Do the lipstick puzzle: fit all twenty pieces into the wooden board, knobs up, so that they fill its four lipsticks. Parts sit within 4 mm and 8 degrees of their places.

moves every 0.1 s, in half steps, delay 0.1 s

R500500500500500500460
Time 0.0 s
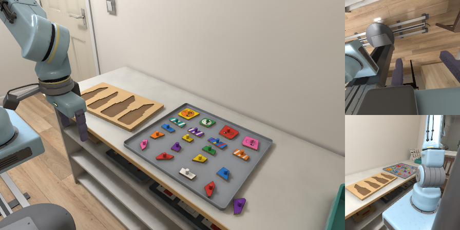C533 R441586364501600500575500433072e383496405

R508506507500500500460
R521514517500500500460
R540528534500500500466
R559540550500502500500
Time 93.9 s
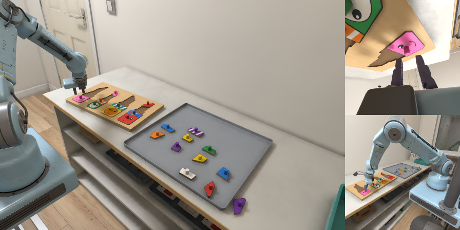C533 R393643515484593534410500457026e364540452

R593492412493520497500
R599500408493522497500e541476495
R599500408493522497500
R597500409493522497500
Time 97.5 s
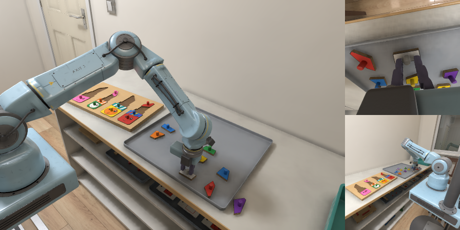C533 R524654390500600500420500560021e468560431

hold
hold
R500500500500500500479
hold
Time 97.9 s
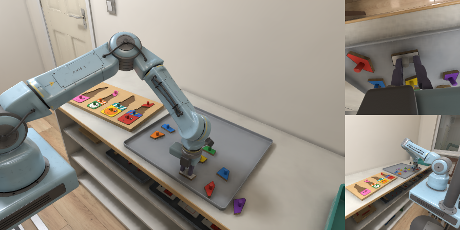C533 R524655391500600500420500560021e468561432

hold
hold
hold
hold
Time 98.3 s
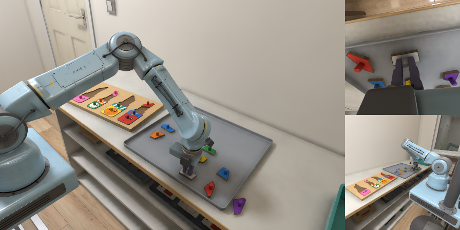C533 R524655391500600500420500560011e468561432

hold
hold
R500476500
R499452502500496500500
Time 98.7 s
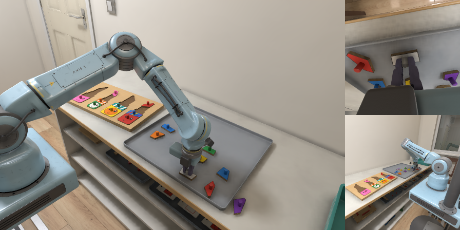C533 R524655391500600500420500560011e468561432

R493442512501480498500
R484444528498458499500
R470456555498438499500
R456472577498424499500
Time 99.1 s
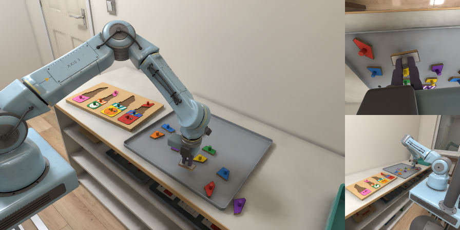C533 R522644394501600500411501546011e463551432

R447486589498418499500
R446494592497418501500
R448500593497418501500e443470524
R448500593498418499500e444472523
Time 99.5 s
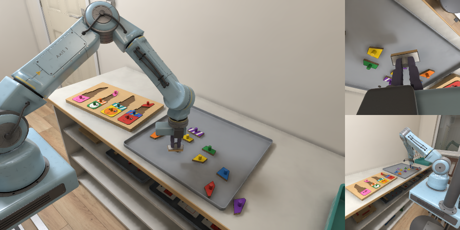C533 R512640412502600499401502489011e450540436

R446500592496418499500
R446500592496418500500
R445500594496418500500
R448500591497420501500
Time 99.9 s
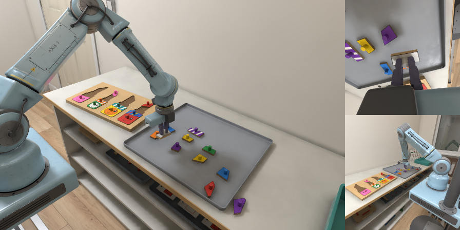C533 R500640432503600498427501432011e438534440

R446500592495418502500
R448500593496418500500
R445500594496418500500
R446500591495418502500
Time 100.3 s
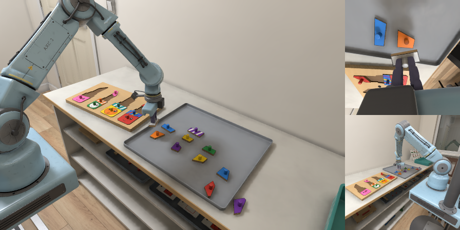C533 R488640453505600497480498402011e429531443

R448500593495418502500
R448502591495420502500
R447502589495420502500e472514521
R451504584495420502500
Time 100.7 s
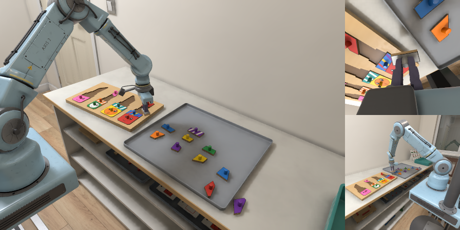C533 R477640473506600496541494409011e423532446

R459514570496432500500
R471524551497448501500
R483532526497472501500
R497534507500492500500
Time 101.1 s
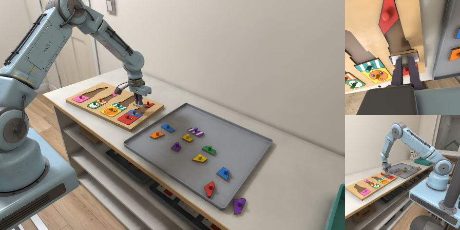C533 R468642488507600495581492442011e420537451

R500522500
R501506498
hold
hold
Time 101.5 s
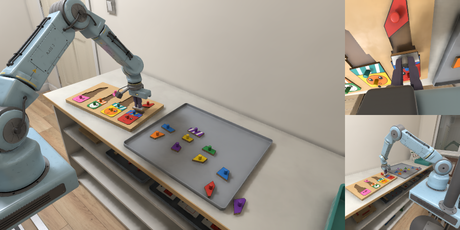C533 R467647489507600496583492445011e421539452

hold
R500500500
R500504500
R500508500
R500510500
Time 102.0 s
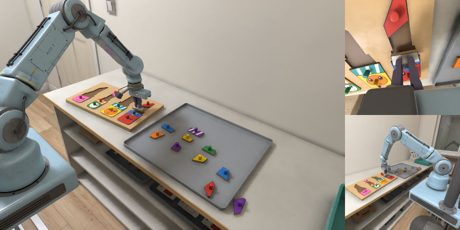C533 R467648489507600496583492445011e421540452

R500510500
R500508500500498500500
R499506497
hold
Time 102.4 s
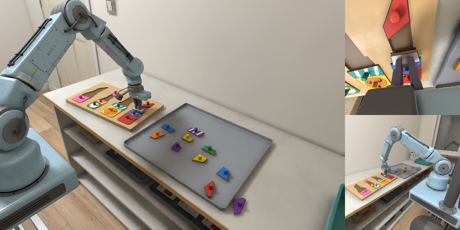C533 R467649489507600496583492446011e421541453

R499504497
R500506500
R497504501
R497502503502500501500
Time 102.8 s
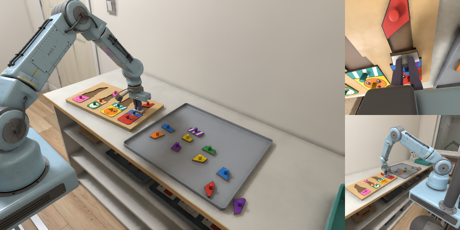C533 R467651489507600496583492446011e421541453

R499504502504500506500
R502508501506500511500
R502510501506500511500
R502504501504500506500
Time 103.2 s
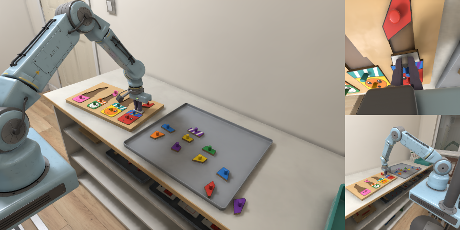C533 R467652489502600499584498445011e425541452

R500502500
hold
hold
R497502501500500500515
hold
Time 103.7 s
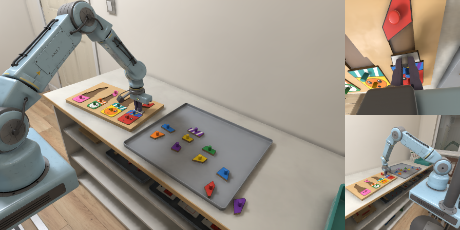C533 R467652489501600500584500445011e427541451

R497502501
hold
hold
hold
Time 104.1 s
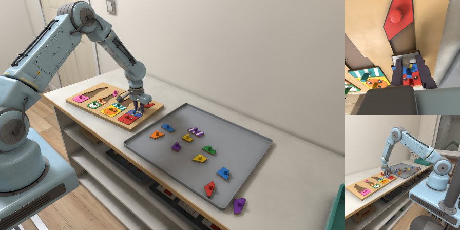C533 R467652489501600500584500445026e427541451

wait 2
R497472501
R500446500500502500500
R522442477500512500500
R550458451500524500500
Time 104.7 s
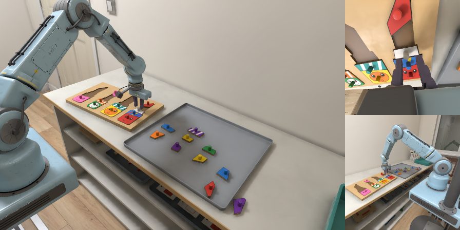C533 R467645489501600500583500444026e425538449

R572478428500536500500
R584492413500544500500
R590498409500546500500e550498473
R591500407500546500500e552504473
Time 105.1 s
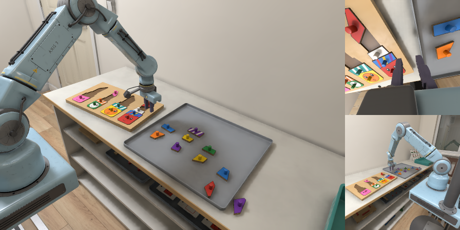C533 R483641472501600500564500423026e432533443

R590500409500546500500e554508472
R590500409500546500500
R591500407500546500500
R591500407500546500500
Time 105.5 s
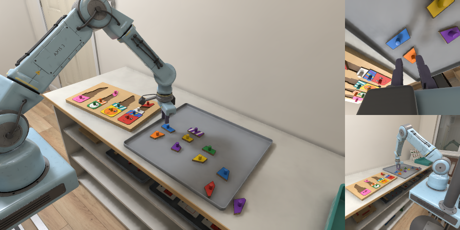C533 R503641452501600500533500406026e444534436

R590500409500546500500
R590500409500546500500
R590500409500546500500
R590502409500546500500
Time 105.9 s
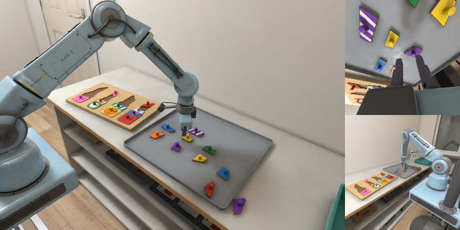C533 R523641432500600500499500400026e457538428

R588500408500546500500e557544465
R590500409500546500500
R590500409500546500500
R588504410500546500500
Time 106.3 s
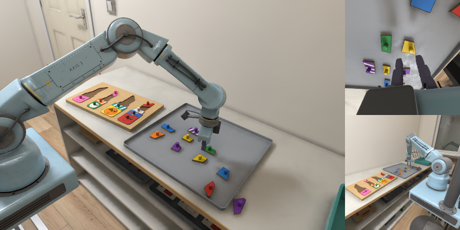C533 R542641412500600500464500407026e470548420

R577512421500546500500
R562520437500544500500
R540528460499538497500
R521532480499530497500
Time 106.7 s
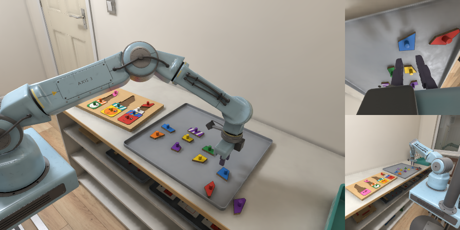C533 R558644396499600500435500424026e482561408

R507522494500516500500
hold
hold
hold
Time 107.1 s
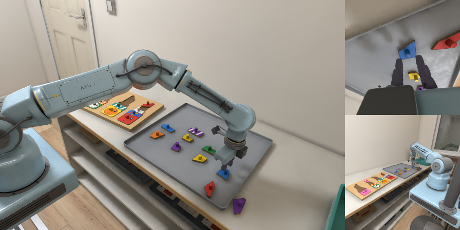C533 R559647394500600500427500431026e485566407

R500510500
R498522499
R498528499
R498526499500500500495
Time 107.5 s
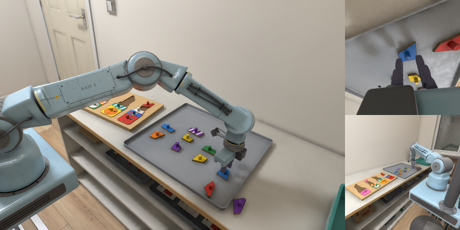C533 R559650394500600500428500431026e485567407

R499520497
R497514497
R497506497
hold
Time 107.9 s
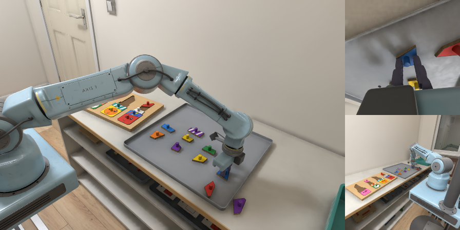C533 R558654394500600500428500431021e486569407

hold
R500500500500500500479
hold
hold
hold
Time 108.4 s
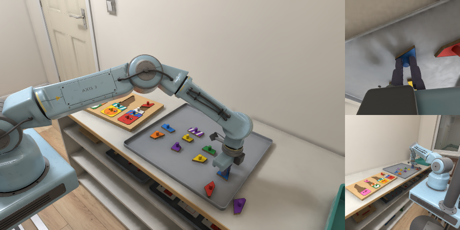C533 R558654394500600500428500431012e486569407

hold
hold
hold
hold
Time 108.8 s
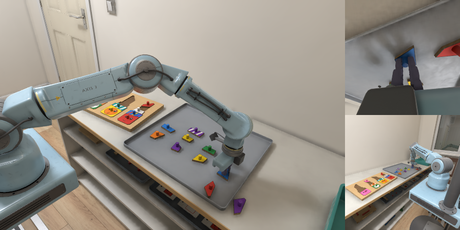C533 R558654394500600500428500431011e486569407

R500476500
R499452502
R487438516501490498500
R471442536499476497500
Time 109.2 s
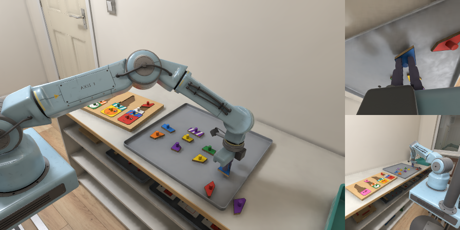C533 R558647394500600500428500430011e485566407

R449456563496464499500e451438552
R430474582496458499500e442442563
R422490594498454499500e439446562
R419496595498454499500
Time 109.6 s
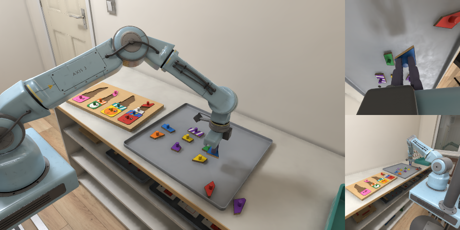C533 R546640409502600499450500413011e475552416

R421500595496454499500
R421500595496454499500
R421500595496454499500
R421500595496454499500
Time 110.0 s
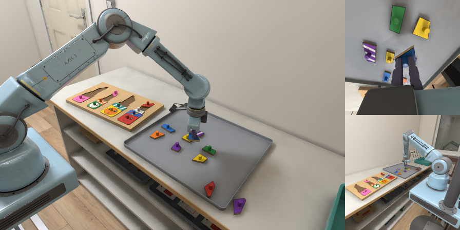C533 R528639430504600498483498401011e461543428

R420500597496454500500
R418500596496454500500
R421500595496456499500e436490541
R422500594496456499500e437494539
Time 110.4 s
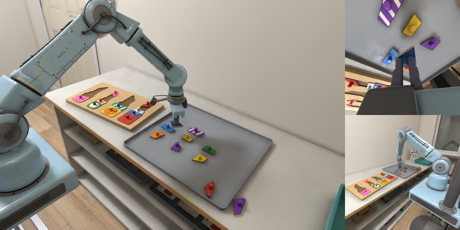C533 R511640451506600496518495402011e448538437

R422500594496454500500e442498537
R422500594496454500500
R421500595496456500500
R421500595496456500500
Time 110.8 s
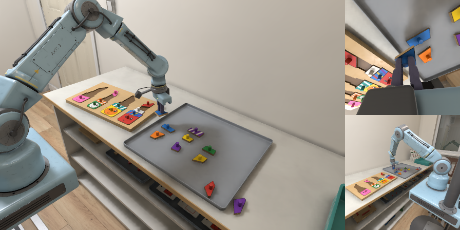C533 R494639472508600495551492414011e435537445

R422502594496454500500
R425504591494456500500
R438514574496462500500
R452524556497470501500
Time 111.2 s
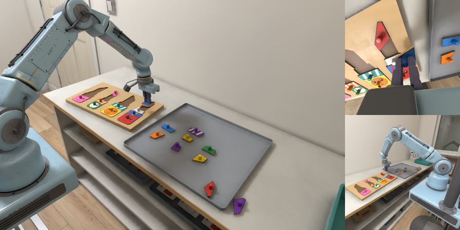C533 R477640492510599494576488436011e424540452

R475534529497484501500
R492534510
R502522501
R503506499
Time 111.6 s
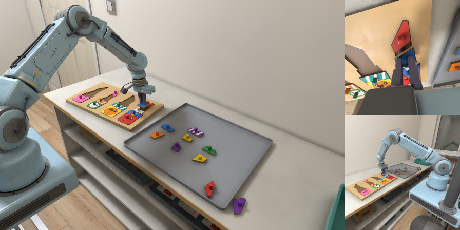C533 R472647497510599493582488444011e422546456

hold
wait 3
R501500498
hold
hold
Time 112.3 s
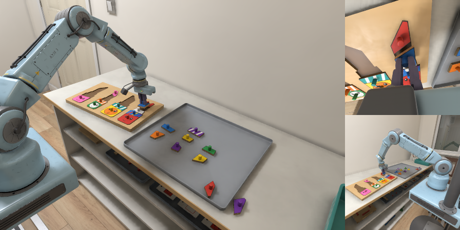C533 R473647497510599493582488444011e422546456

hold
R500502500
R499508502503500499500
R499512502
R500512500
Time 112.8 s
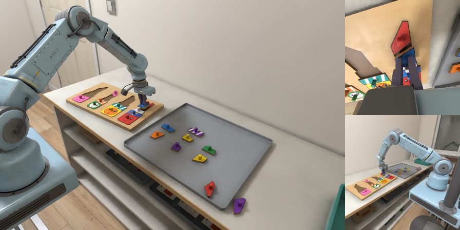C533 R473648497510599494582488444011e422546456

R500510500
R497510501
R497506503
R497504503501500503500
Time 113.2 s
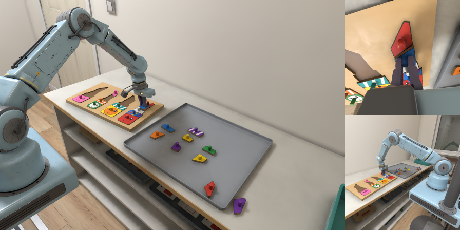C533 R472650497510599494582488444011e422548456

R500506500505500509500
R501510498509500514500
R500508500509500514500
R500504500505500509500
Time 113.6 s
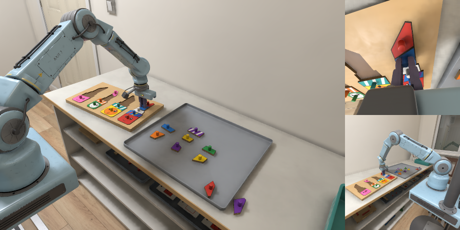C533 R472652497503600499583497444011e427548455

hold
hold
R497502501500500500515
R497502503
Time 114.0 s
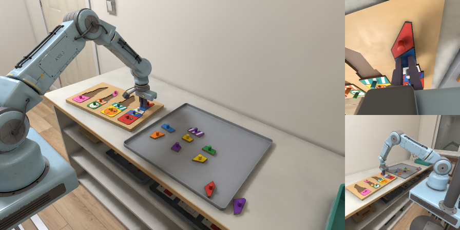C533 R472652497501600500583499444011e429547454

R497502503
hold
hold
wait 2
R497472501
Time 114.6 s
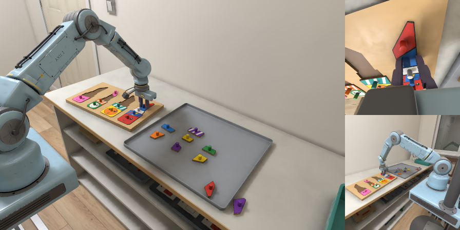C533 R472652498501600500583499444026e429547454

R501446498
R519444473500498500500e501460477
R544460444e520462467
R567478419499496502500e542468459
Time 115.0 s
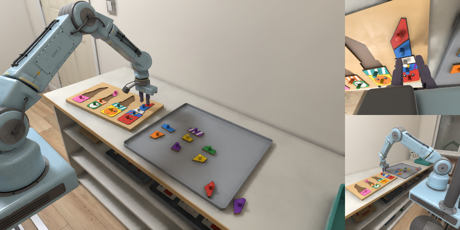C533 R474643494501600500583499444026e428541451

R577492406499494502500
R581498399500494500500
R579500400500494500500
R569508414500494500500
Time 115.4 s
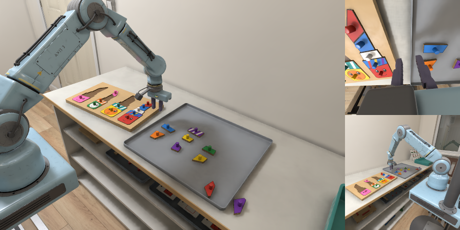C533 R491640473500600500585500448026e439536441

R559520429500494500500
R536530452
R519532475500496500500
R506522491
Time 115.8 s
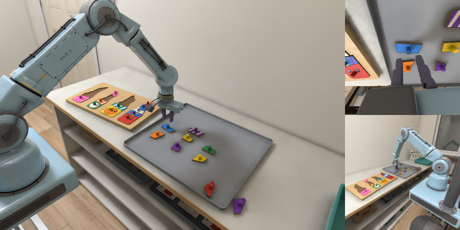C533 R502645460500600500587500451026e450536433

hold
hold
hold
hold
R501512503
